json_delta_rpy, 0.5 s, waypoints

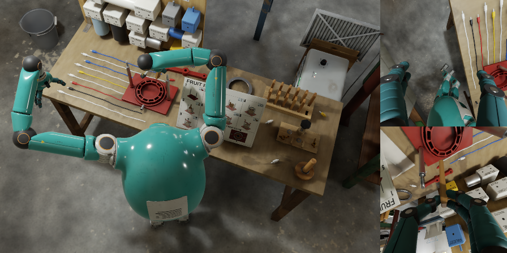R 452 -48 312, 48 -28 -83, 73 66 20, 6, tips 0 -11 145, 12 11 146, -12 11 146. L 361 469 316, 1 0 -100, 64 -77 1, 126, tips 0 75 145, 12 -74 147, -12 -74 147. Base. Camera -593 0 1771, 43 -9 -90, -15 -99 3

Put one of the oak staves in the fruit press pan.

{"right": {"position": {"x": -15.7, "y": 24.7, "z": -122.9}, "rotation": {"roll": -11.1, "pitch": 6.4, "yaw": 18.9}, "grip": 0.00, "thumb": {"thumb_x": 0.0, "thumb_y": 26.1, "thumb_z": -15.0}, "index": {"index_x": 0.0, "index_y": -22.9, "index_z": -11.8}, "middle": {"middle_x": 0.0, "middle_y": -22.8, "middle_z": -11.9}}, "left": {"position": {"x": 0.0, "y": 0.0, "z": -1.1}, "rotation": {"roll": 0.0, "pitch": 0.1, "yaw": 0.0}}}
